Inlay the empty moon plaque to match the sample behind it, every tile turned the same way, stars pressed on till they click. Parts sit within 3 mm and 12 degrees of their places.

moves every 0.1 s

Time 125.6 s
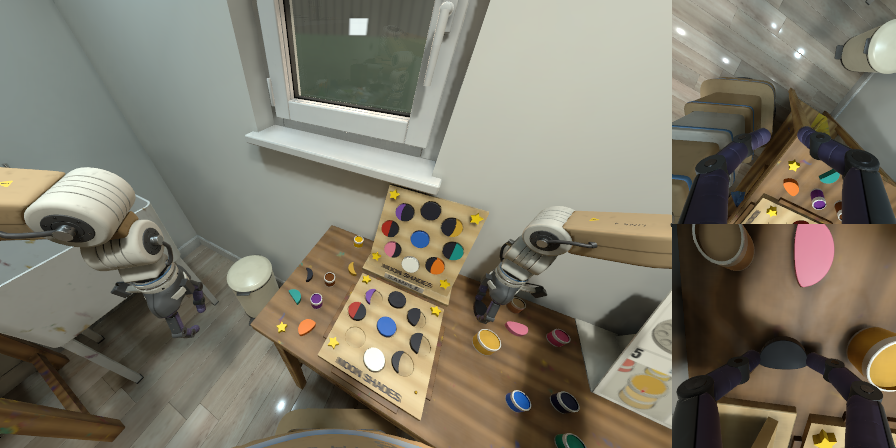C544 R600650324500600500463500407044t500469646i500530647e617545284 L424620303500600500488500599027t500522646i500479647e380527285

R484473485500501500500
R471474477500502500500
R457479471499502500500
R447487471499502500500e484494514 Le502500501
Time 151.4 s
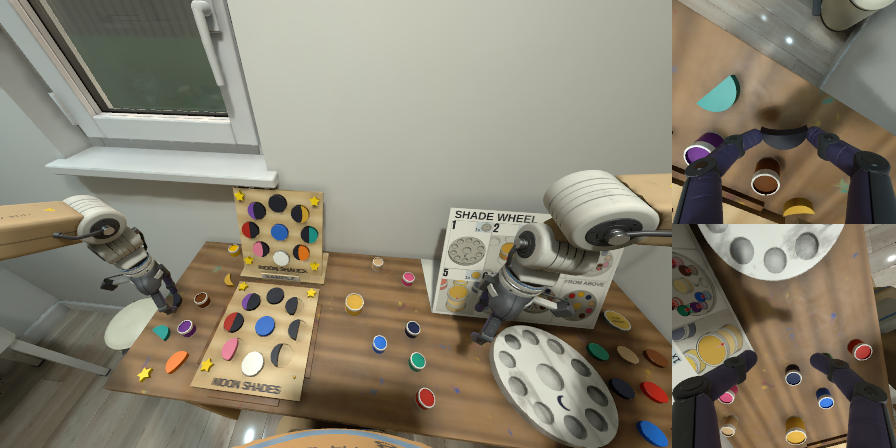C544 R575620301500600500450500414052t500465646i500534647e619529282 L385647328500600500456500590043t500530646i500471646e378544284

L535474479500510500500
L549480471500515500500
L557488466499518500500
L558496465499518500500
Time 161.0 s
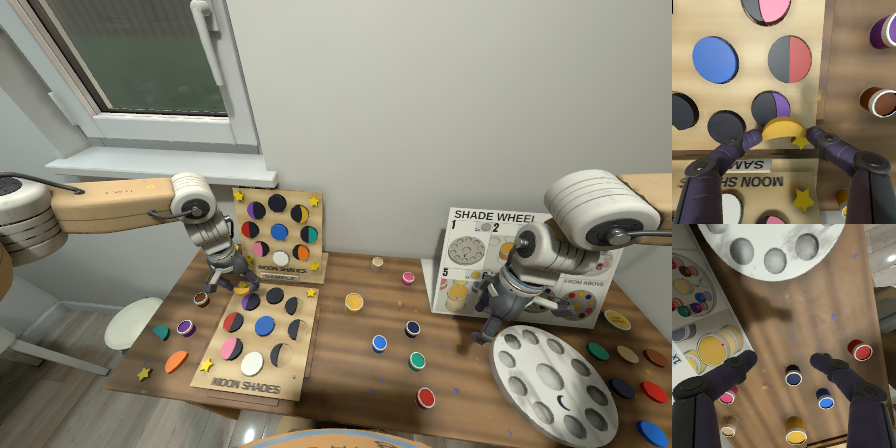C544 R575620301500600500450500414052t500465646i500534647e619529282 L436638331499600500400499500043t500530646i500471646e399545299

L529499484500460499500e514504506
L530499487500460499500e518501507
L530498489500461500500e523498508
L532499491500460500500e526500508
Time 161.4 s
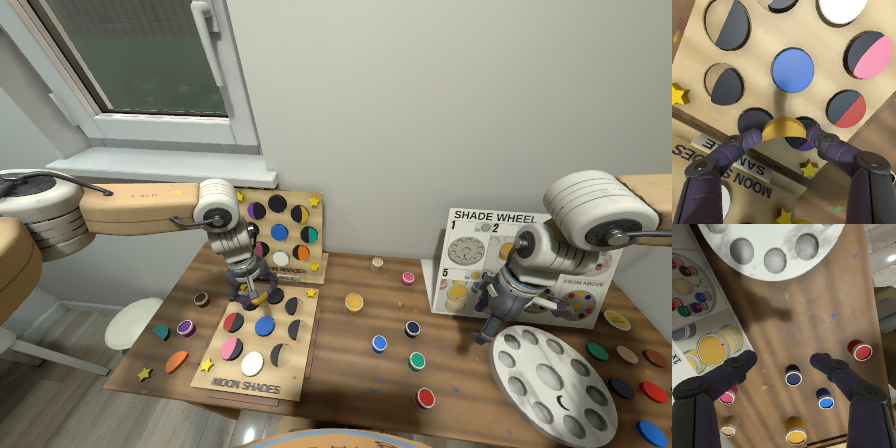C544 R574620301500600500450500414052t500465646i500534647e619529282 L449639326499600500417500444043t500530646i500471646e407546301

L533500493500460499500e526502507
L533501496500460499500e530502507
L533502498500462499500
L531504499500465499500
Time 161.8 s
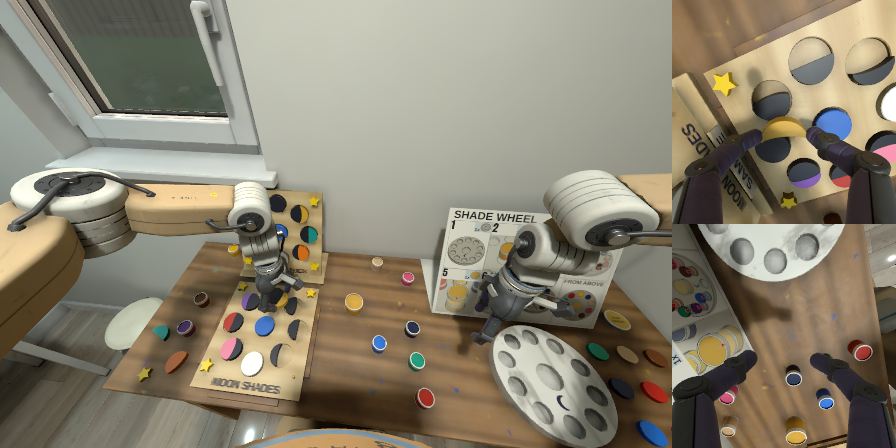C544 R574620301500600500450500414052t500465646i500534647e619529282 L464640325500600500462500408043t500530646i500471646e418547304

L526506500500470499500
L518507500500479500500
L509506499500488500500
L503503499
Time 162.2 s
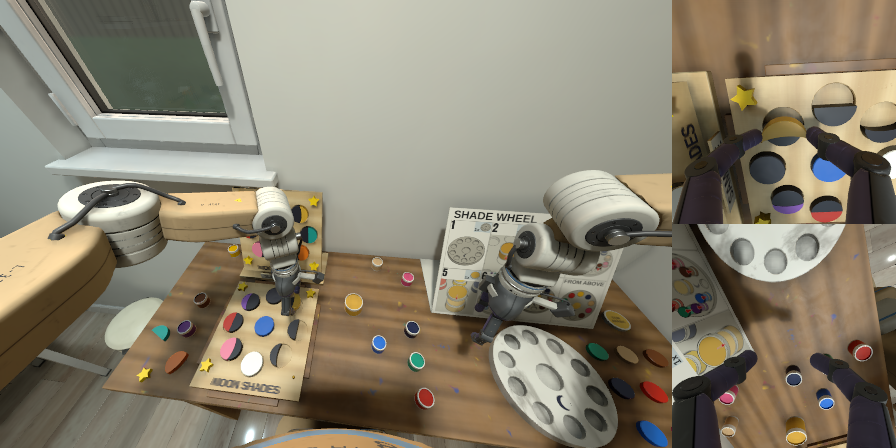C544 R574620301500600500450500414052t500465646i500534647e618529282 L471643325500600499489499401043t500530646i500471646e427552304

L500500499501499500500
hold
hold
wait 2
L498499499
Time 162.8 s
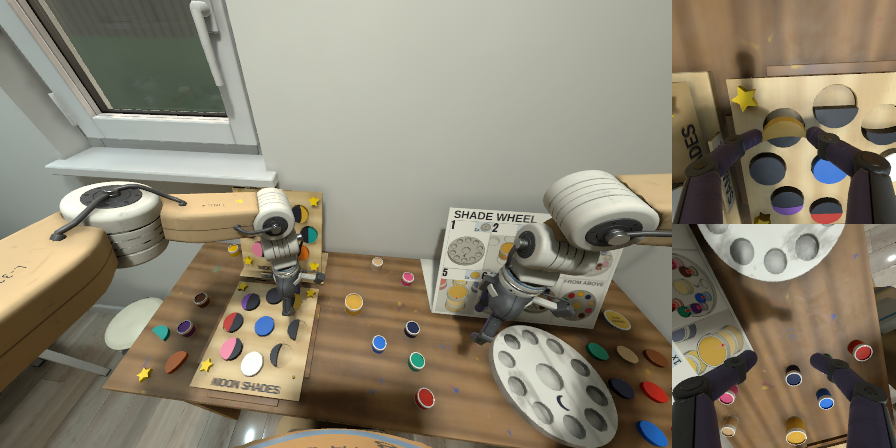C544 R574620301500600500450500414052t500465646i500534647e618529282 L471643325500600500489500401043t500530646i500471646e427552304

L498499500
hold
hold
hold
L501504498500503500500
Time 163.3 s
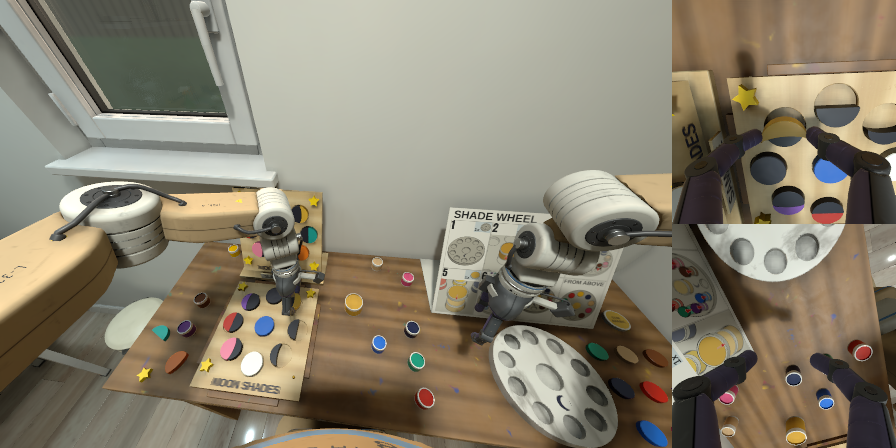C544 R574620301500600500450500414052t500465646i500534647e619529282 L471643326500600500489500401043t500530646i500471646e427552304

L502510497500506500500
L501510498
L499506499
L498502499
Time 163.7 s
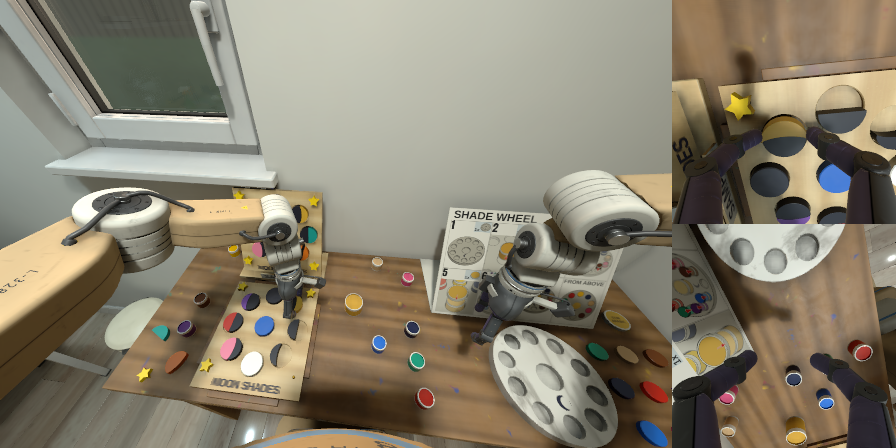C544 R574620301500600500450500414052t500465646i500534647e618529282 L471647325500600500484500401043t500530646i500471646e429554303

L497501499
L497501499
hold
L499501499
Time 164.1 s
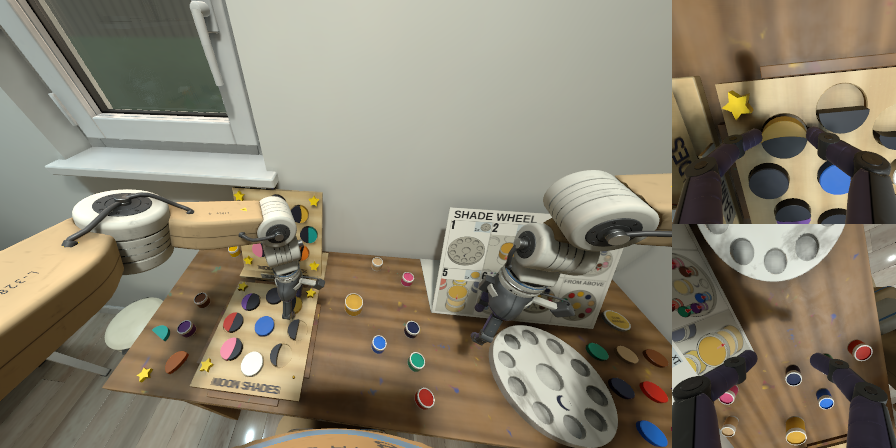C544 R574620301500600500450500414052t500465646i500534647e619529282 L471648325500600500484500401043t500530646i500471646e428555303

L500502499t500493499i500510498
Lt500498500i500503500
L499499498t500501500i500499500
Lt500503500i500497500
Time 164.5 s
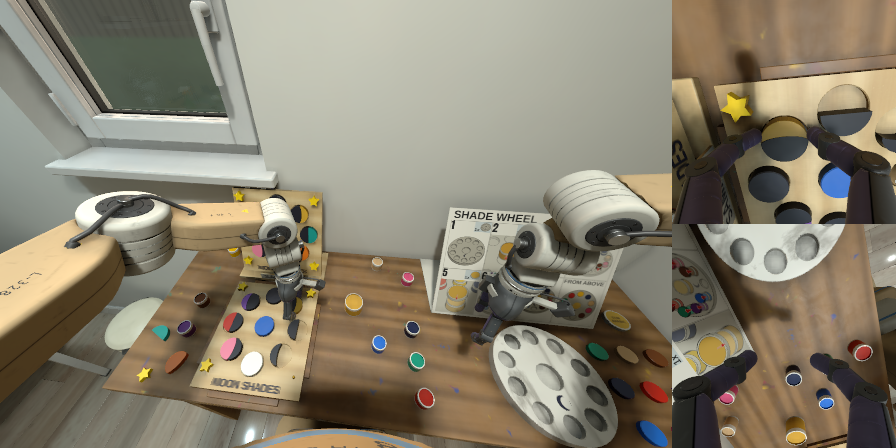C544 R574620301500600500450500414052t500465646i500534647e618529282 L471649325500600500484500401045t500531646i500470646e429556303

hold
hold
Lt500501500i500499500
Li500499500
Li500499500
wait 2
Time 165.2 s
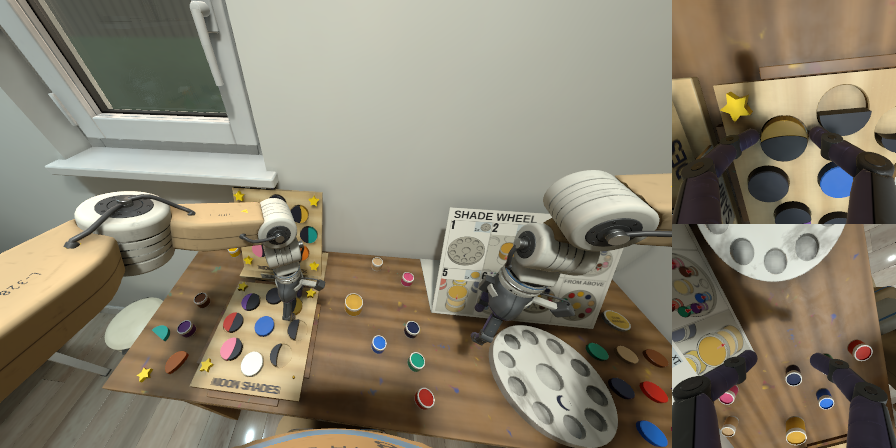C544 R574620301500600500450500414052t500465646i500534647e619529282 L471649325500600500484500401050t500534646i500467646e429556303

L499494499
L497488498500501500500t500504500i500496500
L486484492500503500500
L471483485500504500500e465487499
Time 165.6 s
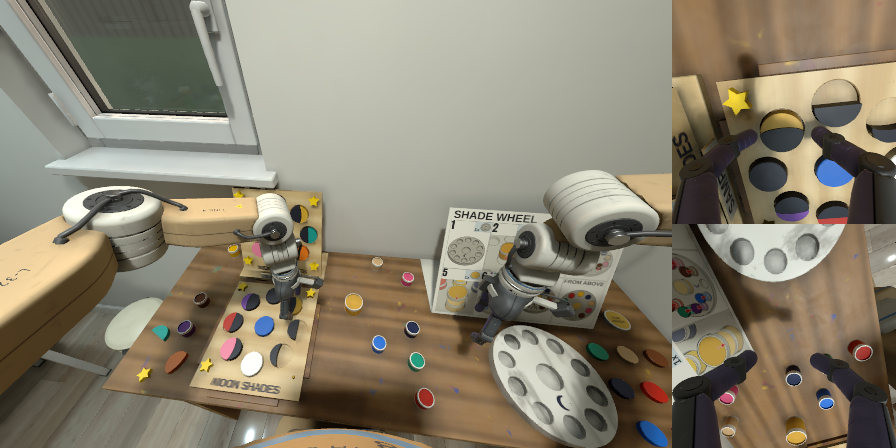C544 R574620301500600500450500414052t500465646i500534647e618529282 L470646325500600500482500402054t500536646i500465646e425553304

L457487478500506499500e454488496
L447493473499509500500
L442496470499510500500
L442499470499509500500
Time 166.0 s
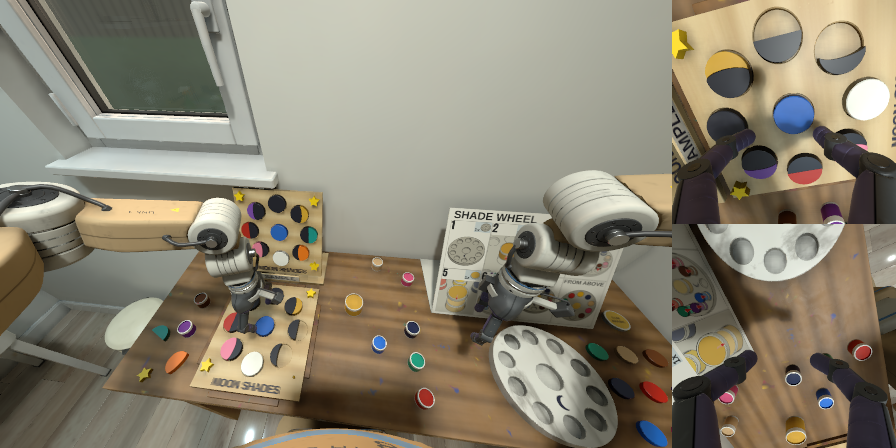C544 R574620301500600500450500414052t500465646i500534647e619529282 L447641314500600501470501405057t500537646i500463646e401549299

L443500471499509500500
L442500470499510500500
L442499470499510500500e451495461
L443500470499509501500e456494458
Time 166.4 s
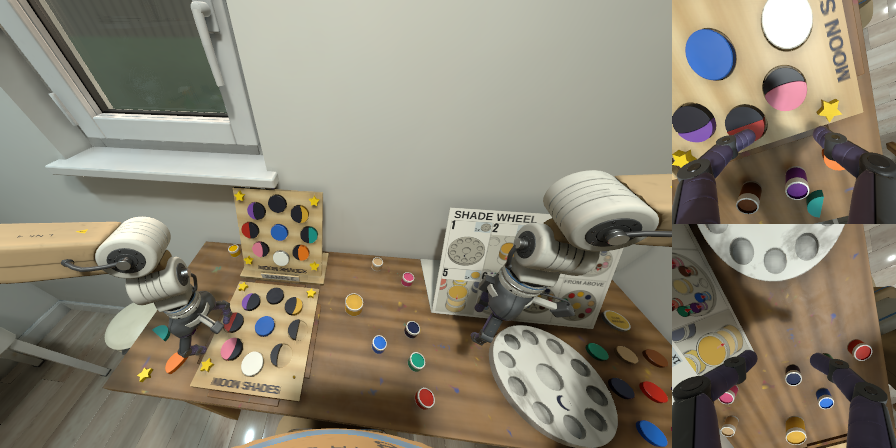C544 R575620301500600500450500414052t500465646i500534647e619529282 L423641301501600500457501410057t500537646i500463646e378548284

L450502474500508501500e465496459
L459504478500507500500
L472506485
L485506491499502501500
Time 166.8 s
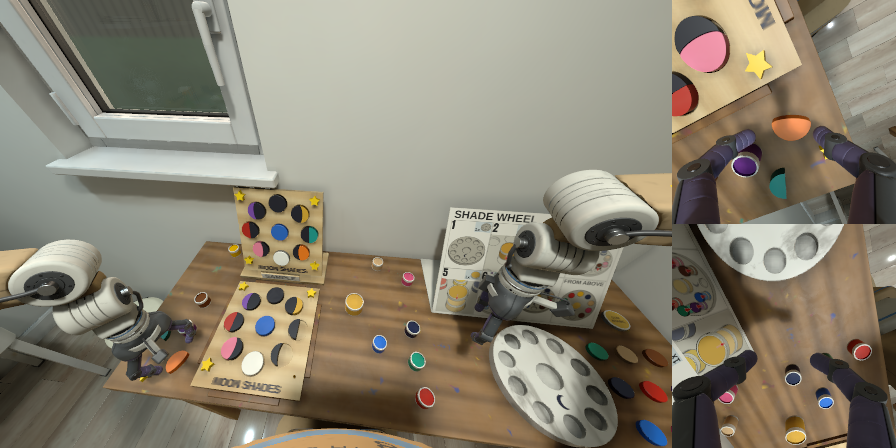C544 R575620302500600500450500414052t500465646i500534647e619529282 L406643293501600500448501414057t500537646i500463646e365547268

L494503496
hold
L501499499501500500500
L501498499
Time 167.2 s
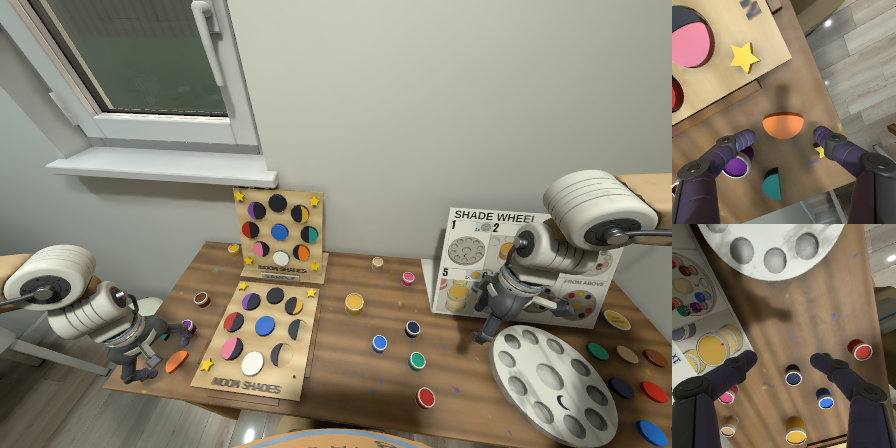C544 R575620301500600500450500414052t500465646i500534647e619529282 L403645292500600500447500415057t500537646i500463646e365548266

L500498499500500500500
hold
L501500500
L501507500
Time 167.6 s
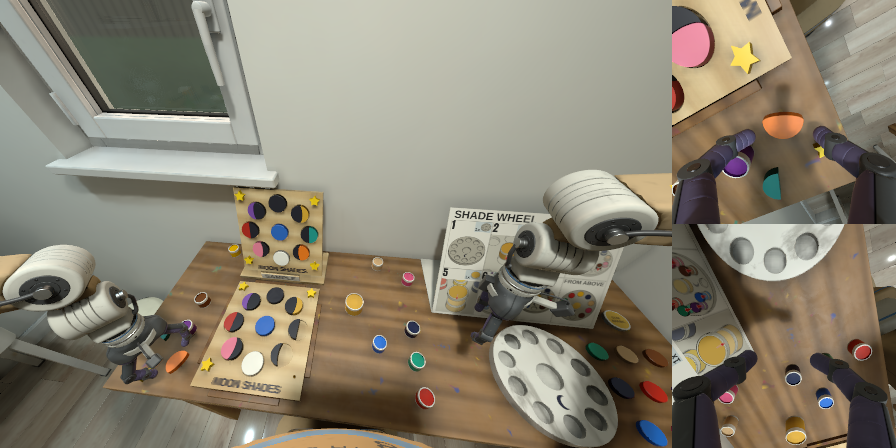C544 R575620302500600500450500414052t500465646i500534647e619529282 L403645292500600500447500415057t500537646i500463646e365548266

L501514499500499500500
L501515499
L501512499t500494500i500506500
L501506499t500498500i500502500
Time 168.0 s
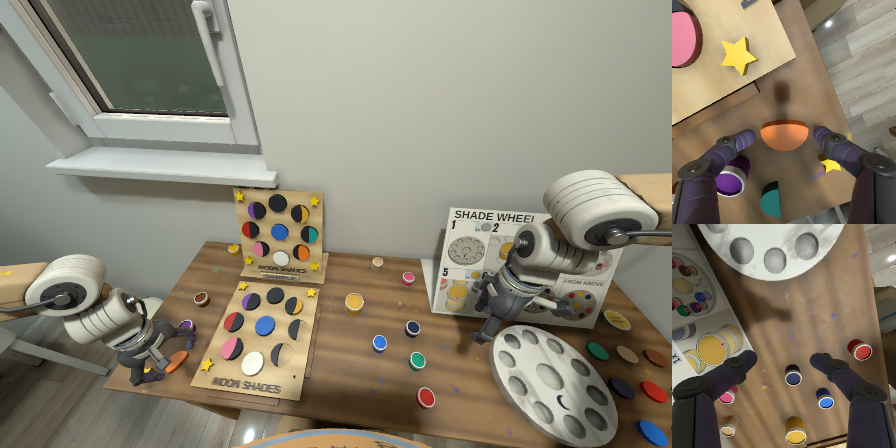C544 R575620301500600500450500414052t500465646i500534647e619529282 L403651292500600500448500415056t500536646i500464646e366551268

Lt500495499i500508499
L500499499t500495500i500505500
hold
Lt500499500i500501500
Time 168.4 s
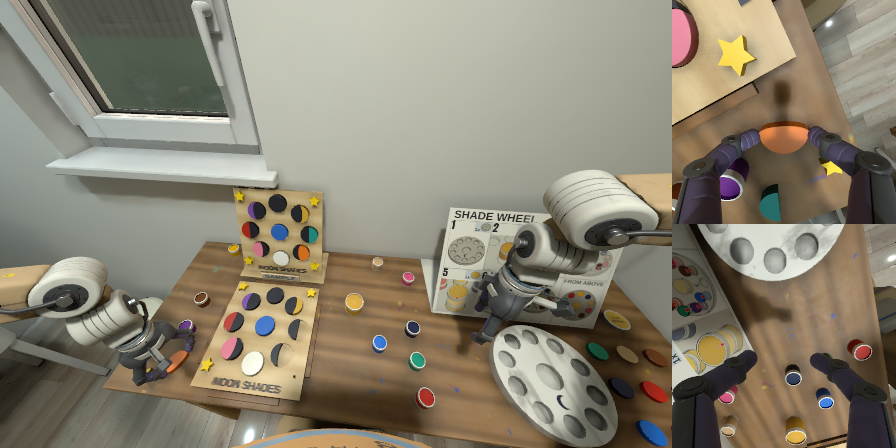C544 R575620302500600500450500414052t500465646i500534647e619529282 L403652292500600500448500415045t500531646i500470646e366551268

Lt500497499i500507499
Lt500493498i500512497
Lt500492498i500513497
Lt500491498i500514497
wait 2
L501498499
L501494499
L502488499500502500500
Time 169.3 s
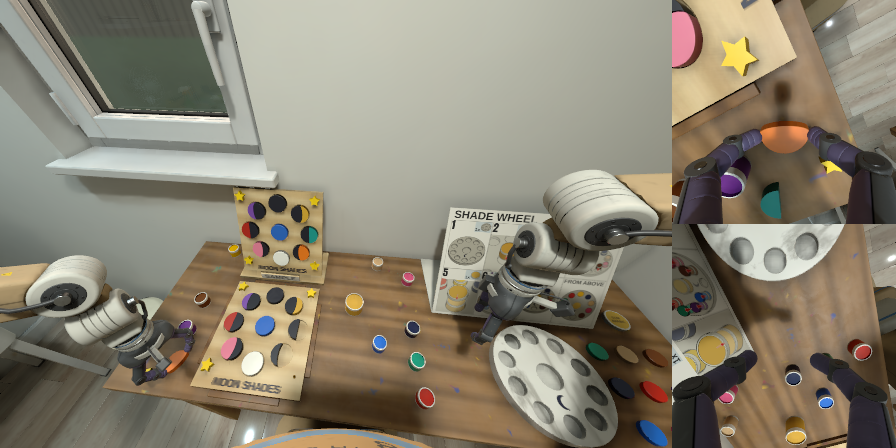C544 R575620301500600500450500414052t500465646i500534647e619529282 L403651292500600500448500415044t500531646i500470646e366551268

L509482499500511500500
L517478500500521500500
L526481501500531500500e513491522
L532487501500538500500
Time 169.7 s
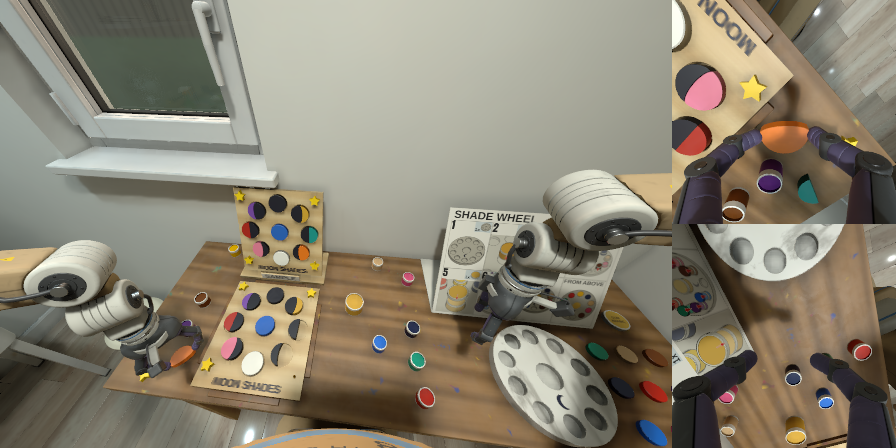C544 R575620302500600500450500414052t500465646i500534647e619529282 L412643292500600500421501439044t500531646i500471646e368547272

L534492501500541500500
L534495501500541500500
L533497500500540500500
L534498501500541500500
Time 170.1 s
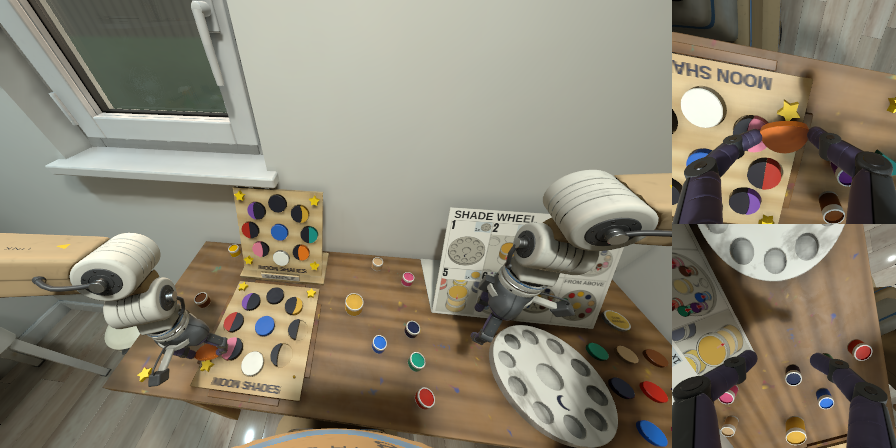C544 R575620301500600500450500414052t500465646i500534647e619529282 L427641293500600500400500498044t500531646i500471646e378548284

L534499501500542500500e533500527
L534499501500541500500
L533498501500540500500
L534498500500541499500
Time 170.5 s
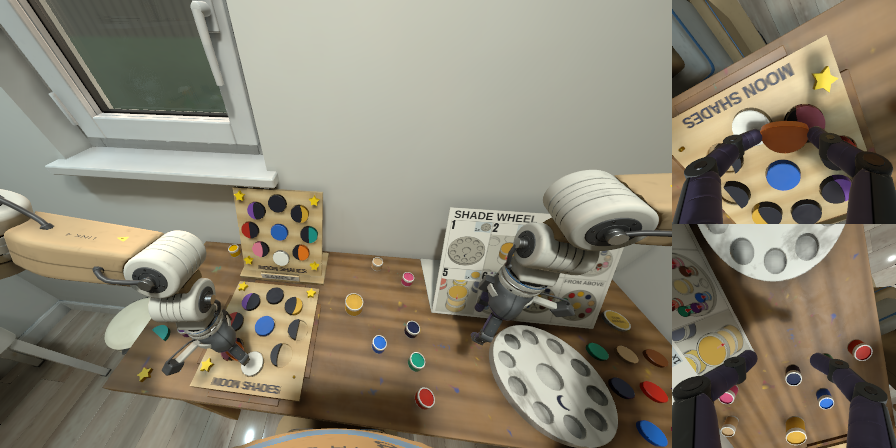C544 R574620301500600500450500414052t500465646i500534647e619529282 L441641294500600500418500557044t500531646i500471646e393548295

L533499500500540499500
L533499500500541500500
L534499501501542500500e537498513
L532500501501540499500e535496510
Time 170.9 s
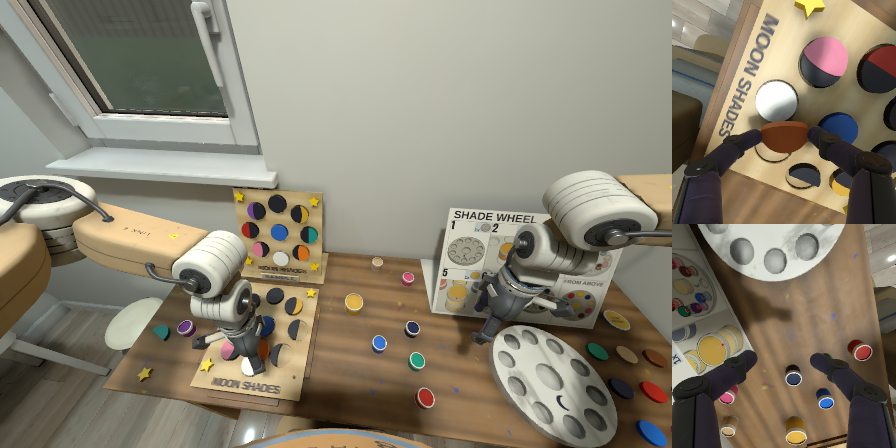C544 R574620301500600500450500414052t500465646i500534647e619529282 L456642294500600500467500594044t500531646i500471646e408549302

L529501500500536499500
L525501500500531500500
L517501500501522500500
L510502499500513499500
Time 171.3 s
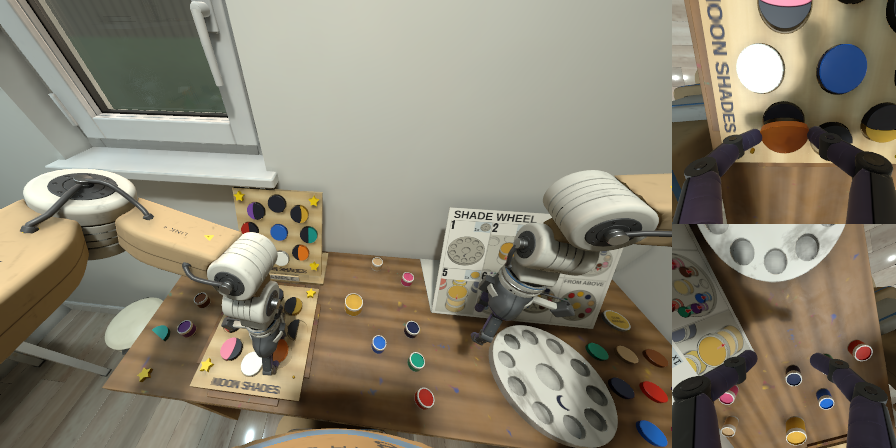C544 R574620301500600500450500414052t500465646i500534647e618529282 L466643295500600500508500600044t500531646i500471646e420548304

L503501499500506499500
hold
hold
hold
L500504498
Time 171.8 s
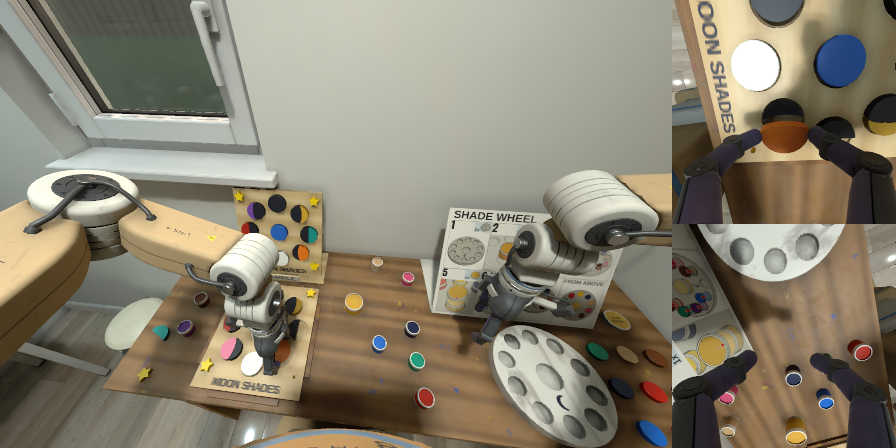C544 R574620301500600500450500414052t500465646i500534647e619529282 L467643295500600500511500599044t500531646i500471646e421548304

L501509498
L500509498
L499506499
L498503499
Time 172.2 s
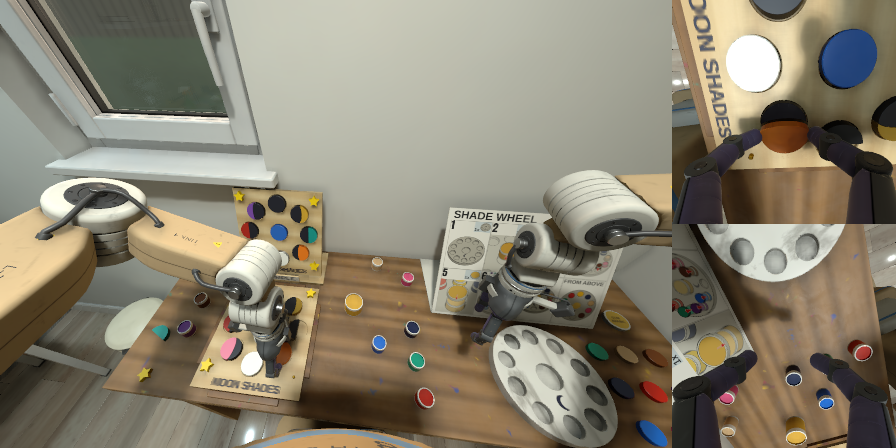C544 R574620301500600500450500414052t500465646i500534647e619529282 L467647295500600500511500599044t500531646i500471646e421551304

L497501499
L498500499
L499500499
L500502499
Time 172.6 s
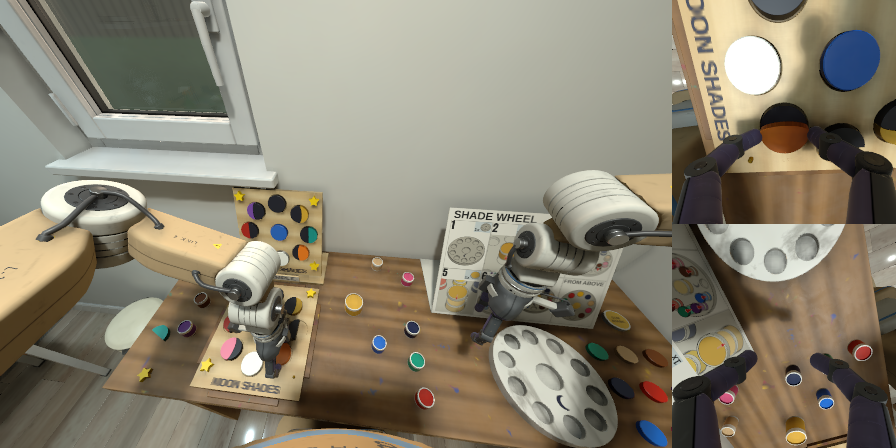C544 R574620301500600500450500414052t500465646i500534647e619529282 L466648295500600500511500599044t500531646i500471646e421552304

L500502499t500493499i500510498
L499501499t500498500i500503500
Lt500501500i500499500
Lt500503500i500497500
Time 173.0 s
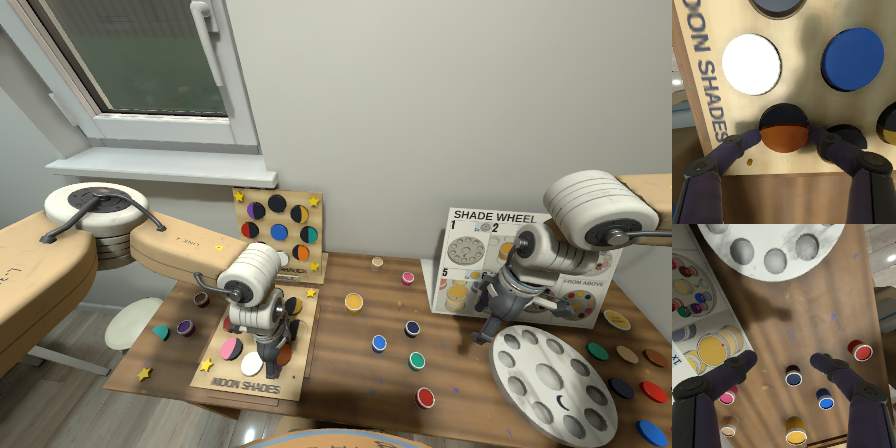C544 R574620301500600500450500414052t500465646i500534647e619529282 L466649294500600500511500599046t500532646i500470646e421553304

hold
hold
Li500498500
hold
hold
